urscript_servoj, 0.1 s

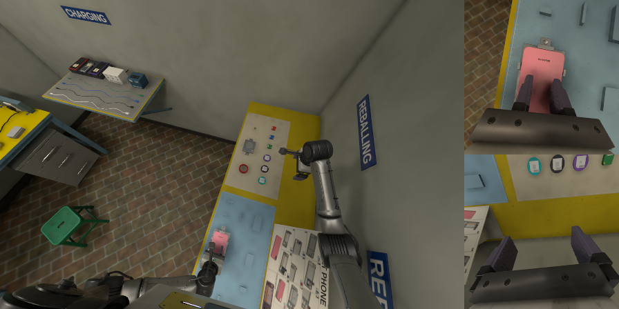R joints 28 16 -20 90 25 -110 109, 537 -223 1139, 1 1 -100, 100 3 1, 94. L joints -15 25 -73 98 -48 -64 -91, 123 68 912, 61 -4 -79, -7 -100 0, 31. Torso joints 671. Base. Camera 221 14 1800, 43 10 -90, 22 -98 0
servoj([0.4896, 0.2720, -0.3512, 1.5672, 0.4320, -1.9225, 1.9053]) # right
rq_move(0) # right
servoj([-0.2674, 0.4330, -1.2715, 1.7150, -0.8444, -1.1251, -1.5848]) # left
rq_move(172) # left
set_torso([0.671])
set_base([0.000, 0.000, 0.0000])

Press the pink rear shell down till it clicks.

servoj([0.4909, 0.2722, -0.3503, 1.5706, 0.4330, -1.9266, 1.9063]) # right
servoj([-0.2696, 0.4351, -1.2716, 1.7151, -0.8466, -1.1262, -1.5831]) # left
rq_move(173) # left
